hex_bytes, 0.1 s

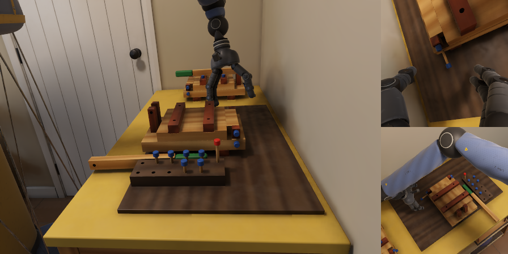R 130 287 907, 12 92 -38, -83 30 46, 131, tips 0 -78 177, 15 78 178, -15 74 179. Base. Camera 394, -3 40 92, 100 8 0

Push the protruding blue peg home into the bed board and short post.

8187F27D67F57CD76E00080080F8038008008008008277F5800800800
